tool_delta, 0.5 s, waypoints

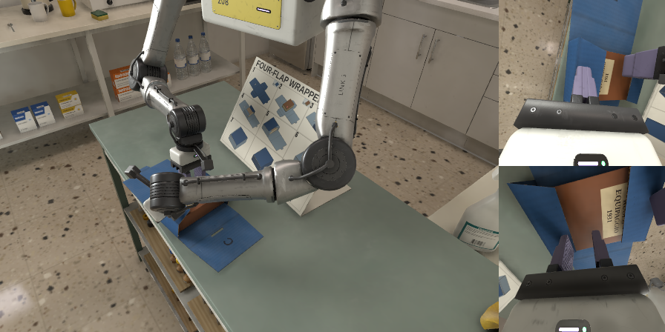R -158 655 731, -1 99 -17, -73 -12 -67, 34. L -214 653 632, -25 80 55, 72 -23 66, 0. Base. Camera 719, 0 64 77, 100 1 0

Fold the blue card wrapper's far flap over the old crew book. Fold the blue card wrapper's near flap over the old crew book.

R466517500500499500560 L498502505500499499500 B500500500
